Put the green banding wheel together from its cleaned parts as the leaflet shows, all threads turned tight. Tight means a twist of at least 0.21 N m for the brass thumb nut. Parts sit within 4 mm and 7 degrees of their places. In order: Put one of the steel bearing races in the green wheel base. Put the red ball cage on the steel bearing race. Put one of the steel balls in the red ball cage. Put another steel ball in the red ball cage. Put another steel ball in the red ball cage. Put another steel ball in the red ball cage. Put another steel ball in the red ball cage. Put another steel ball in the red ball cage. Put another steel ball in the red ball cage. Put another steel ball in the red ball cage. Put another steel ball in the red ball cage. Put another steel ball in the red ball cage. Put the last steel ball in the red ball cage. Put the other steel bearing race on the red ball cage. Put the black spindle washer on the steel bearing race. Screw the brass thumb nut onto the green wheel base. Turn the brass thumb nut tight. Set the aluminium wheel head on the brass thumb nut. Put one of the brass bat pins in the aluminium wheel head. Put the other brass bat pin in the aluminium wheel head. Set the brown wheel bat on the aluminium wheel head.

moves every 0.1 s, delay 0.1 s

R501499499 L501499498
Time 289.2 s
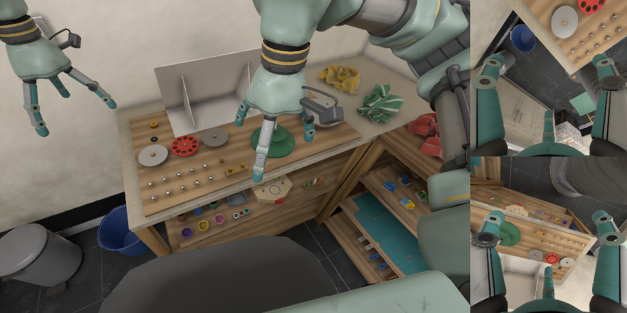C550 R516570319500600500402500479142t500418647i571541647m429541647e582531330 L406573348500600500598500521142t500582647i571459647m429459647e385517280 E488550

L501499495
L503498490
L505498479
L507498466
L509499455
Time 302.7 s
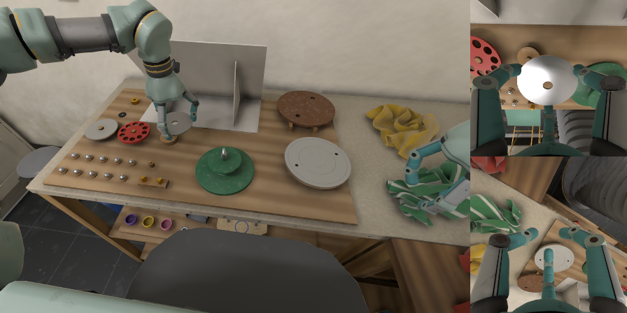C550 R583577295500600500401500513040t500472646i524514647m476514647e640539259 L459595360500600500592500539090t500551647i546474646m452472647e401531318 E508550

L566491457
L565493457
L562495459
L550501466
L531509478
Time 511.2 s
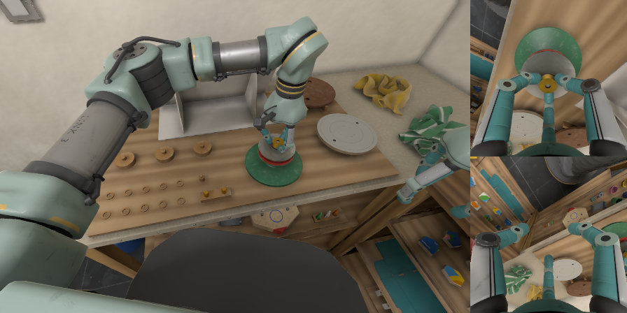C551 R583578295500600500434500575072t500457646i538522646m462522646e638546263 L528598345499600499407500537026t500520646i518489646m482490646e459546332 E508550

L499498498500575500500
L499498498500575500500
L499498498500575500500
L499498498500575500500
L499498498500574500500e502492498
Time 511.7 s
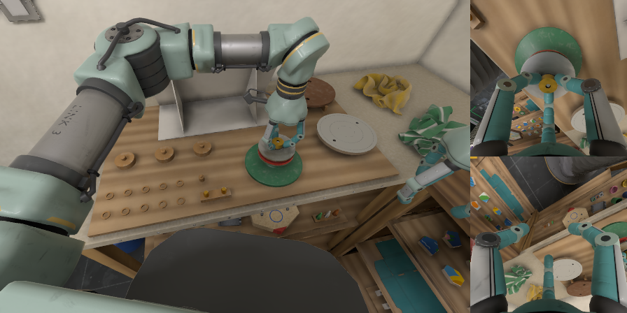C551 R583578295500600500434500575072t500457646i538522646m462522646e638546262 L528598345499600500490500600025t500520646i518489646m482490646e459539331 E508550

L499498498500574500500
L498498498500575500500
L498498498500575500500
L498498499500575500500
L498498499500575500500
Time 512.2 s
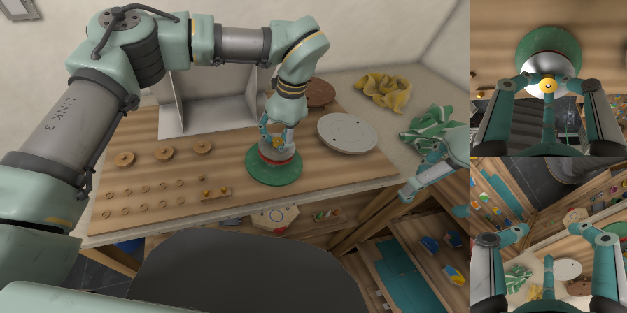C551 R583577295500600500434500575072t500457646i538522646m462522646e638545263 L528598345499600501584500555025t500520646i519489646m482490646e459534330 E508550

L498498499500575500500
L498498499500575500500
L498498499500575500500
L498498499500575500500
L498498499500575500500m514506494
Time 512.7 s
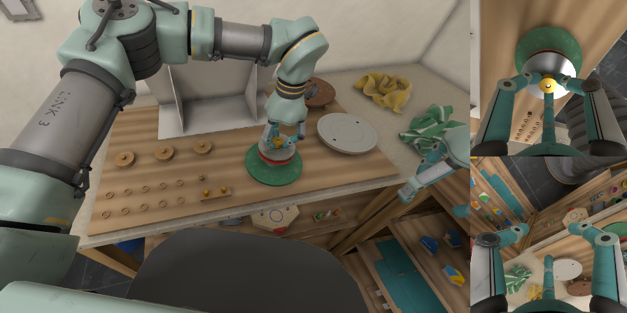C551 R583577295500600500434500575072t500457646i538522646m462522646e638545263 L528598345500600501587500451026t500520646i519489646m482490646e459529329 E508550

L498498499500575500500
L499498499500575500500e503499499
L499498500500575500500
L499498499500572500500
L499498499500560500500
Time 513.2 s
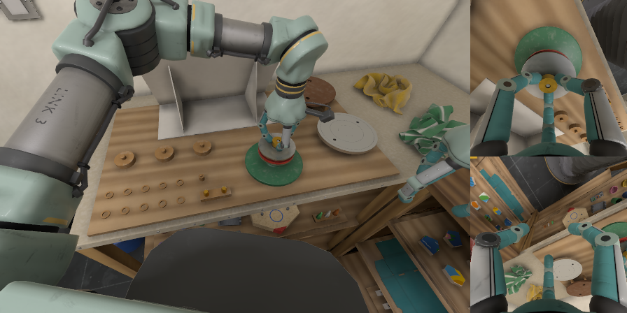C550 R583577295500600500434500575072t500457646i538522646m462522646e638545263 L528598345500600500496500400025t500520646i519489646m482490646e459527329 E508550

L499498499500544500500
L499498499500526500500
hold
hold
hold
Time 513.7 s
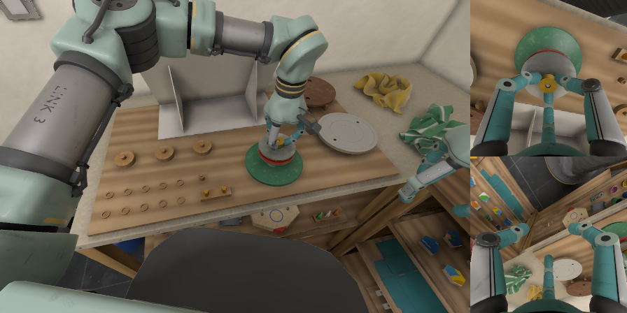C551 R583577295500600500434500575072t500457646i538522646m462522646e638545263 L528598345500600500447500415025t500520646i519489646m482490646e460526328 E508550

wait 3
L500498499
hold
hold
L500497499500498500500t500492497i491506496m510506496
L500497499500494500500t500497499i497502499m504502499
L500497499500485500500t500501500i501500500m499500500
L499498499500473499500t500502500i502498500m498499500
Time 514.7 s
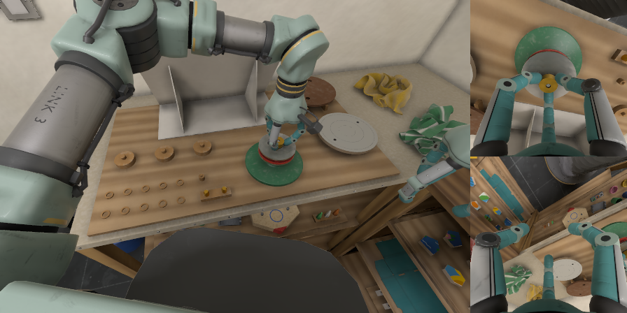C551 R583577295500600500434500575072t500457646i538522646m462522646e638545263 L528597345500600500453500412027t500521647i520490646m481489647e460526328 E508550

L499498499500455499500t500503500i503498500m497498500
L498499498500440499500i502498500m498499499
L499499498500430500500i500499500
L499499499500426500500i499500500
L499499499500425500500t500501499i499500500
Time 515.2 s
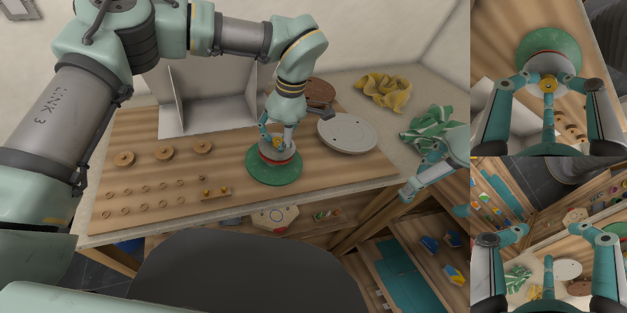C550 R583577295500600500434500575072t500457646i538522646m462522646e638545263 L528597345501600500533500406033t500524647i521488646m479488646e460527329 E508550

L499499499500425500500i501500500e500509502
L498499499500425500500t500501500
L498499499500425500500
L499499499501425500500
L499499499501426500500
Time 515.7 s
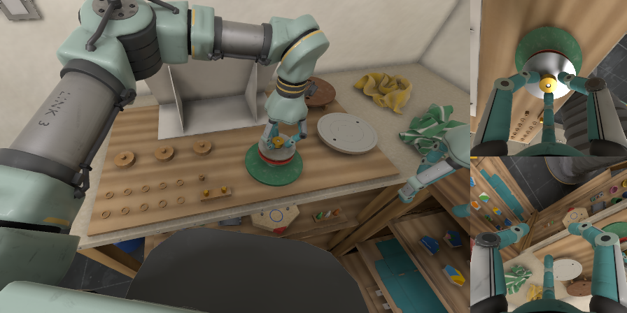C551 R583577295500600500434500575072t500457646i538522646m462522646e638545263 L528597345500600500597500475034t500525647i522488646m478488646e459529329 E508550

L499498499501426500500e501511502
L499499499500425499500
L499499499500425499500
L499499499500425500500
L498498499500425500500
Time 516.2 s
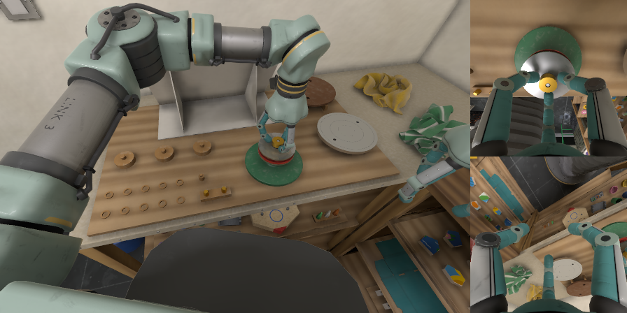C551 R583577295500600500434500575072t500457646i538522646m462522646e638545263 L528597345500600501558500581035t500525647i522488646m478488646e459534330 E508550

L499499499500425500500
L499499499501425500500
L499499499500426500500e502516502
L499499499500426500500
L499499499500425499500
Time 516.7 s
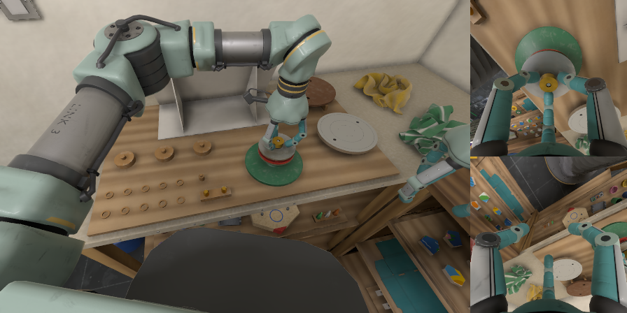C550 R583577295500600500434500575072t500457646i538522646m462522646e638545263 L528597345499600500455500589035t500525647i522488646m478488646e459539331 E508550

L498499499500425500500
L498498499500425500500
L498499499500426500500
L499498499501428500500
L499499498500440500500
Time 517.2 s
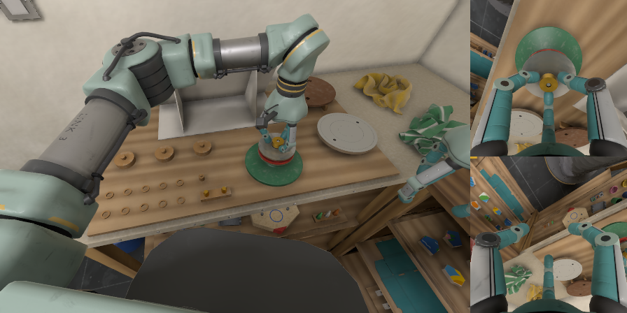C551 R583577295500600500434500575072t500457646i538522646m462522646e638545263 L528598345500600500400500501035t500525647i522488646m478488646e459546332 E508550

L499498498500455500500e503514500
L499499499500475499500
hold
L499499499500497500500
hold
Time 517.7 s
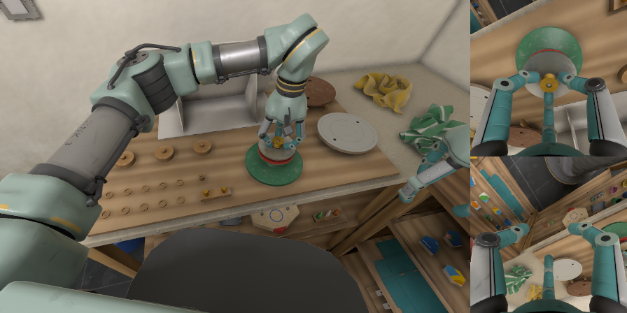C551 R583577295500600500434500575072t500457646i538522646m462522646e638545263 L528597345500600500408500461035t500525647i522488646m478488646e459549332 E508550

hold
L499499499500502500500t500496500i497501500m503502500
L499499499500506500500t500495500i496502500
L499499499500515500500t500495500m504502500
L499499499501527500500t500500499i496502500m500499500
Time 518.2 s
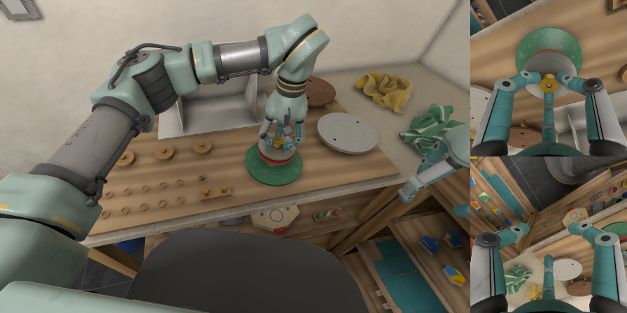C551 R583577295500600500434500575072t500457646i538522646m462522646e638545263 L528597345500600499406499467029t500522647i519489646m480489647e460548332 E508550

L499499499501545500500t500500499i496502500m499499500
L498499499500560500500t500498499i500501500m501500500
L498499499500570500500t500493498i496503498m506504498
L497499499500574500500t500489496i492506495m511507495
L498499499500575500500t500491497
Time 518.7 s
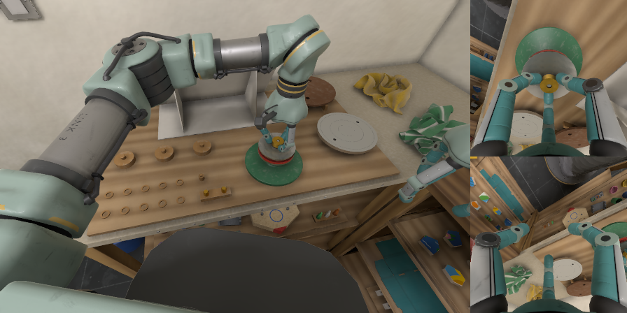C550 R583577295500600500434500575072t500457646i538522646m462522646e638545263 L528598345499600500407499537027t500522646i517489647m481489646e459544332 E508550

L498499499500575500500m509506496
L498499499500574500500t500491497i491508495m510507495
L498498499500574500500t500490496i490508494m512508494
L498498499500574500500t500488496i489509494m513509494
L498498499500575501500e501491498
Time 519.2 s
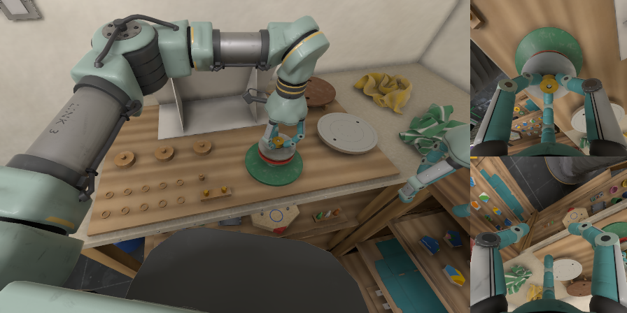C550 R583577295500600500434500575072t500457646i538522646m462522646e638545263 L527598345499600501490499599026t500521646i517489646m481489646e458537331 E508550

L498499499500575501500
L499499499500575501500t500489495
L499499499500575500500
L499499500499575500500
L498499500500575500500
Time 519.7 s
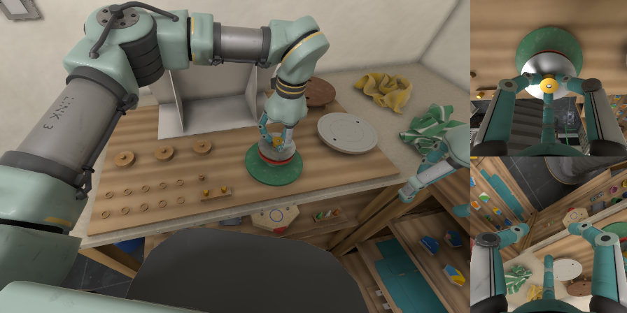C551 R583577295500600500434500575072t500457646i538522646m462522646e638545263 L527598345500600501589500545025t500521647i517490646m482489646e459532330 E508550

L499499500500574501500
L499499499500574500500
L499499499500574500500
L499499499500575500500t500490496i490508495m511508495
L499499499500575500500t500489496i489509494m512509494
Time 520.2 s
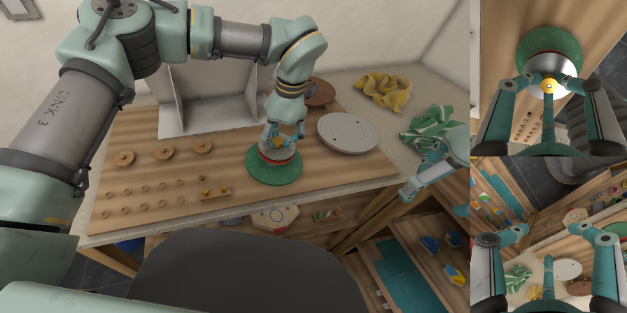C550 R583577295500600500434500575072t500457646i538522646m462522646e638545263 L528598345501600501587500452026t500521647i517490646m482489646e459529329 E508550

L499499499500575500500t500488495
L499499499500575500500
L499499498500575500500
L499499498501572500500
L498499498500560500500
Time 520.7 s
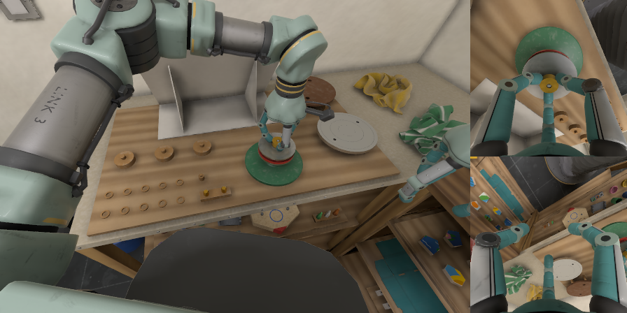C550 R583577295500600500434500575072t500457646i538522646m462522646e638545263 L528598345501600500497500400025t500521647i517490646m482489646e460526329 E508550

L498499499500545500500
L498498499500526500500t500492497i492506496m507507496
Lt500491497i491507495m509508495
Lt500490496i489508494m510509494
Lt500492497i492507496m507507496
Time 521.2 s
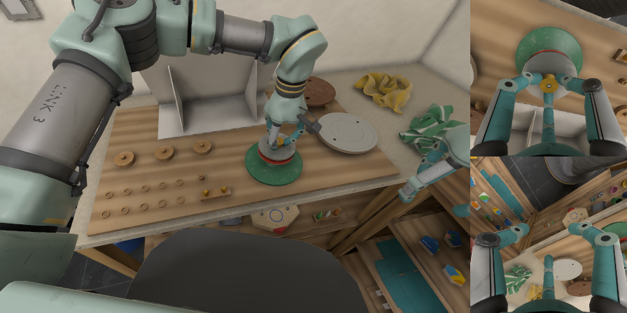C551 R583577295500600500434500575072t500457646i538522646m462522646e638545263 L528598345501600500448500414026t500521647i518490646m482489646e460525328 E508550

Lt500491496i491507495m509508495
Lt500492497i492506496m507506496
L498499499500498500500t500497499i497502499m503502499
L498499499500495500500t500501500i501500500m499500500
L498499499500485500500t500502500i502499500m498499500e501506502
L499499499500473500500t500503500i502499500m497499500
L499499499501456500500t500503500
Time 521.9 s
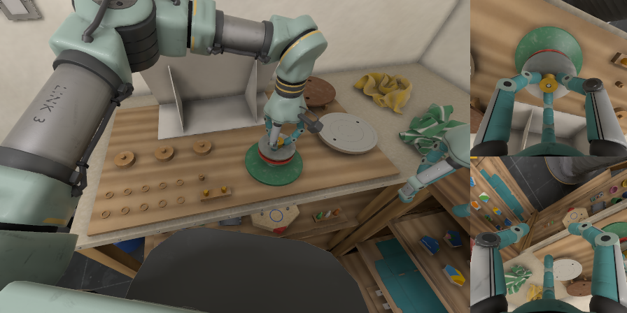C550 R583577295500600500434500575072t500457646i538522646m462522646e638545263 L528598345500600499457500410030t500523647i520489647m481488646e460525328 E508550

L499499499501442500500
L499499498500433500500i501499500
L499498499500429499500
L499499499500429499500i501499500
L498499499501429500500m499500500
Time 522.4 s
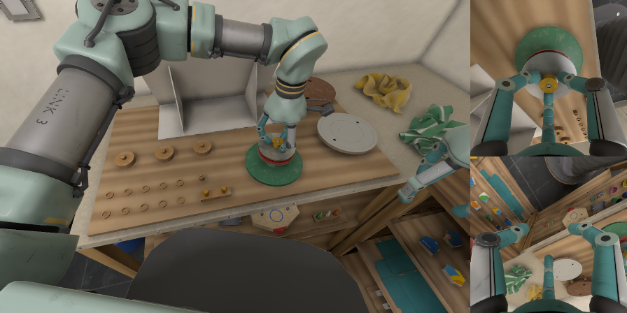C550 R583577295500600500434500575072t500457646i538522646m462522646e638545263 L528598345501600500550500414034t500526647i521488647m479487647e459528329 E508550

L498499499500429500500
L498498499500428500500e501509502
L499498499500428499500
L499499499500428500500
L499499499500429500500
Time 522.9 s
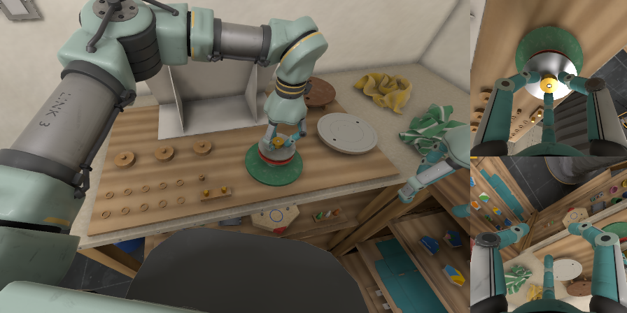C550 R583577295500600500434500575072t500457646i538522646m462522646e638545263 L528598345500600501599500490035t500526647i522488647m478487647e459530330 E508550

L499499499500429500500
L499499498501429500500
L499499498501429500500e501513502
L498499498501428500500
L499499499500428499500
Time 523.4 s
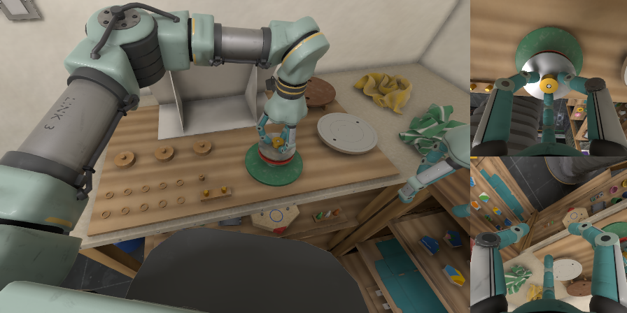C550 R583577295500600500434500575072t500457646i538522646m462522646e638545263 L528598345499600501551500586035t500526647i522488647m478487647e459534331 E508550

L499499499500428499500
L499498499500429500500
L499498499500429500500
L499499499500429500500
L499499499500429499500
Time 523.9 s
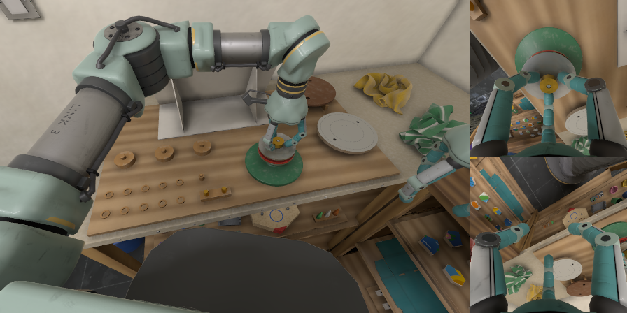C551 R583576295500600500434500575072t500457646i538522646m462522646e638545263 L528598345499600500460499592035t500526647i522488647m478487647e459538331 E508550

L498499499500429500500
L499498500500429500500e501518501
L499499499500431500500
L499499499500442500500
L499499499500456500500
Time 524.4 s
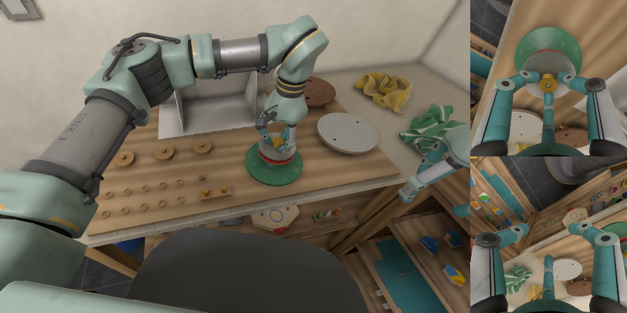C551 R583577295500600500434500575072t500457646i538522646m462522646e638545263 L528598345500600499401500513035t500526647i522488647m478487647e459544332 E508550

L499498499500475500500
L499499499
hold
hold
hold
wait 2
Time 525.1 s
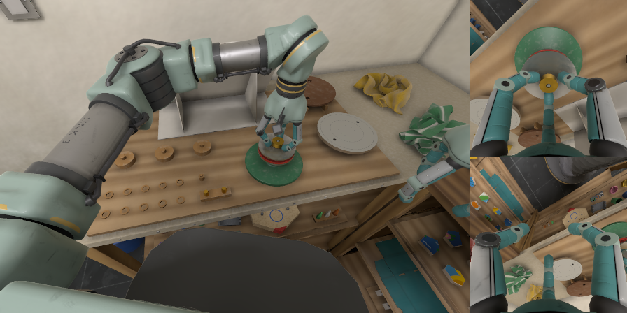C551 R583577295500600500434500575072t500457646i538522646m462522646e638545263 L528598345500600499401499483035t500526647i522488647m478487647e459547332 E508550

L498499499
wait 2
L499499499500502500500t500494500i495503500m504503500
L499499499500505500500
L499499499501515500500t500494500m504502500
L499498499501526500500t500499500i500500499m505502500
L499499499500544500500t500495498i494504497m505502498
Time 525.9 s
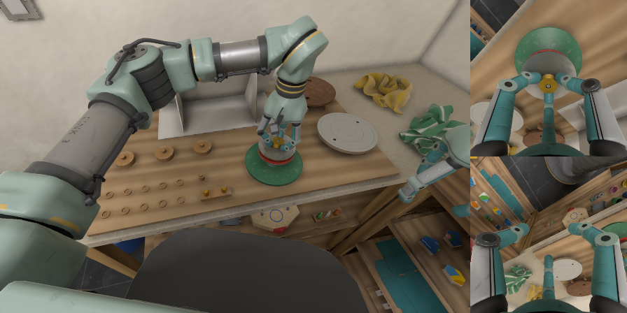C550 R583577295500600500434500575072t500457646i538522646m462522646e638545263 L528598345499600500400499497028t500521647i519488647m481489647e459546332 E508550

L498499499500558500500t500489495i487509493m512507494
L499499499500568500500t500487494i484511492m515508492
L498498499500571500500
L498498499500572500500
L498498499500572500500
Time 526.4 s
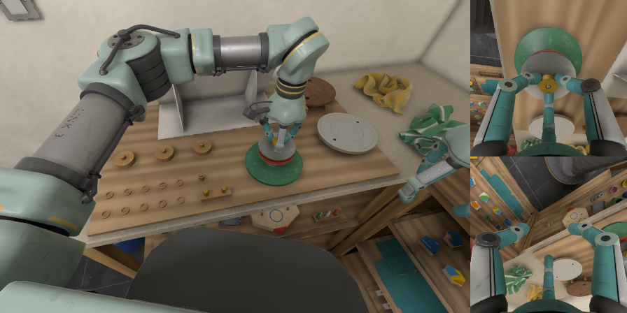C551 R583577295500600500434500575072t500457646i538522646m462522646e638545263 L527598345499600500438499578025t500520647i517489646m482490646e459540331 E508550

L498498499500572500500t500488494m516508492
L498498499500572500500t500486494i483512491m518509491
L498498499500572500500t500484493i481513490m520510489
L498498499500572500500t500484492i481513488m521510488e503494499
L498498499500573500500
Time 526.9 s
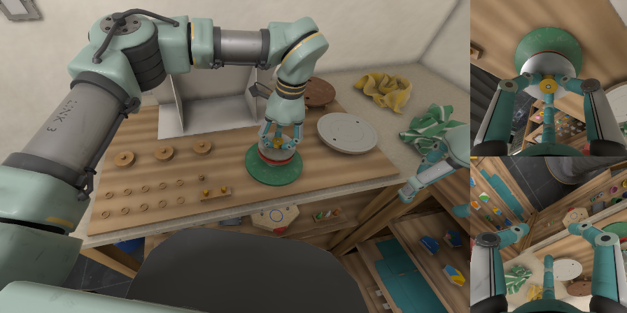C551 R583577295500600500434500575072t500457646i538522646m462522646e638545263 L527598345499600501537500593024t500520646i517489646m482491646e458535331 E508550

L498498499500573500500i481513489
L498497499500572500500
L498497499501572500500
L498497499501572500500
L497498499500572500500
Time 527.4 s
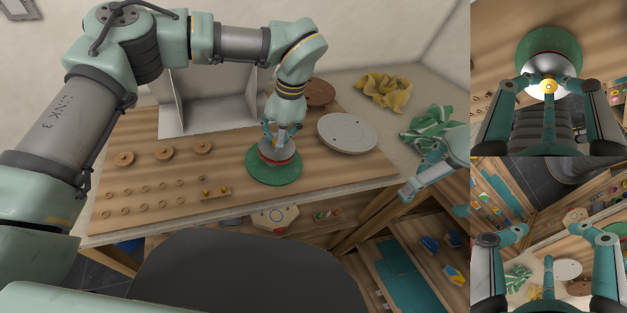C551 R583577295500600500434500575072t500457646i538522646m462522646e638545263 L528598345500600501599500513024t500520646i517490646m482491646e458531330 E508550

L497498499500572500500
L498497500500570500500i482514489m521509489
L498497499500559500500
L498497499500544500500
L498497499500525500500i484515489m523506488
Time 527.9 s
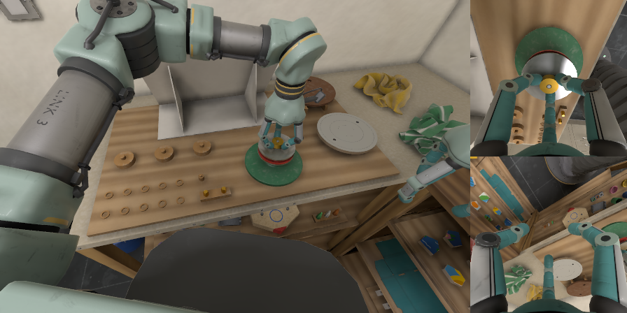C551 R583577295500600500434500575072t500457646i538522646m462522646e638545263 L528598345501600501574500432024t500520647i516489646m481493646e459529329 E508550

hold
L497497499i486518489m524503488
L497497499501501500500
Lt500482492i486520489m524502489
L498497500
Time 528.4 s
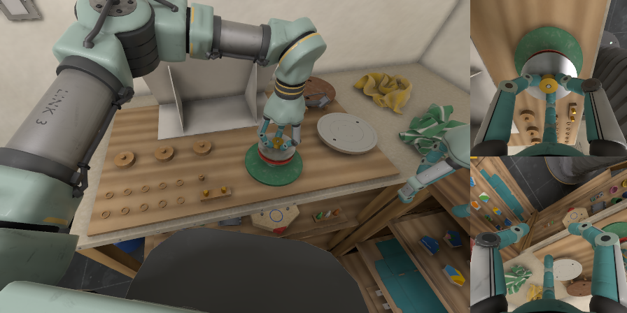C551 R583577295500600500434500575072t500457646i538522646m462522646e638545263 L527598345501600501562500422024t500520647i516487646m481494646e459528329 E508550

L498497500500502500500i486521488m524501489
L498497500500508500500
L498497500500516500500i486522488m524500489
L499497500501523500500
L499497500501526501500i486524488m524499490
